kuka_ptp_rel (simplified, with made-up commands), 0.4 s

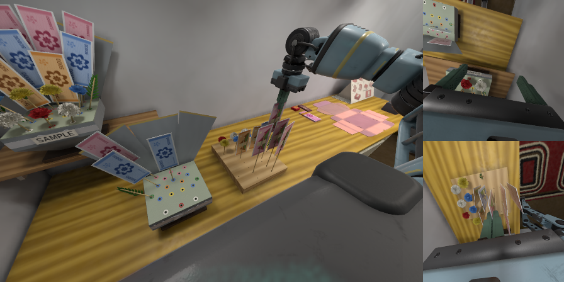R joints 136 67 -119 84 -77 98 100, 433 -506 386, 0 0 -100, -100 -6 0, 0. L joints 137 34 -107 53 -68 115 -162, 500 358 571, 0 1 -100, 1 100 1, 110. Torso joints 518. Base. Head -26 41. Camera 87 -37 650, 68 -33 -66, -43 -90 0

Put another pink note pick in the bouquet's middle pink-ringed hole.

R: PTP_REL {A1 0.88, A2 -5.71, A3 2.33, A4 4.57, A5 4.79, A6 1.06, A7 -13.32}
R: GRIP(0.0)
L: PTP_REL {A1 -0.16, A2 -0.10, A3 -0.03, A4 -0.13, A5 0.00, A6 -0.04, A7 -0.04}
